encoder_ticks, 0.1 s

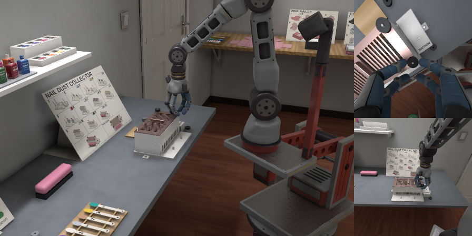R joints 43 3 130 0 47 139, 582 -245 900, 0 0 -100, -100 2 1, 24, tips 18 -20 147, 18 20 147, -18 14 145, -18 -15 145. Torso joints 276. Base. Camera 1489 954 1530, -55 -73 -40, -80 60 0
2533,2078,3530,2047,2588,3626,24,18,-20,147,18,20,147,-18,14,145,-18,-15,145,276,0,0,2048

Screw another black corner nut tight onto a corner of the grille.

2551,2072,3538,2051,2587,3254,31,18,-23,147,18,24,147,-18,17,145,-18,-18,145,276,0,0,2048
